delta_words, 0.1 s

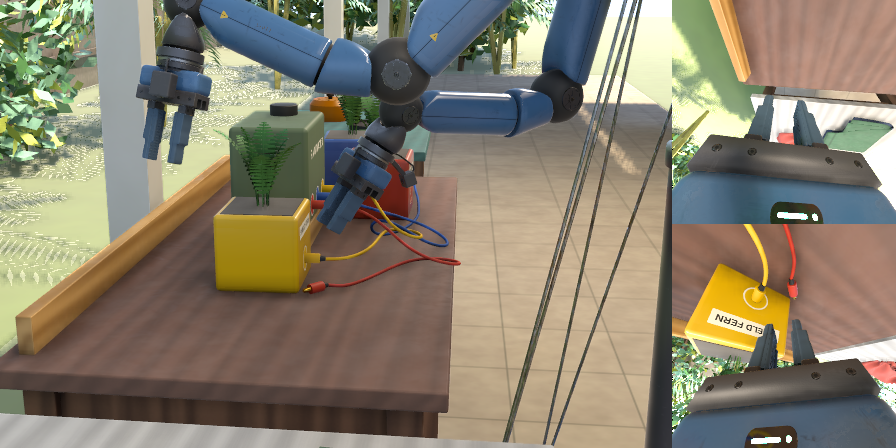R -11 418 1566, -54 83 -14, 53 20 -83, 24. L -255 259 1363, -19 96 -23, 94 10 -33, 30. Base. Camera 1361, 0 26 97, 100 1 0

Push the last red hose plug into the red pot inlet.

R left 13 down 37 near 11 ccw 2 tipright 1 L right 0 B500500500
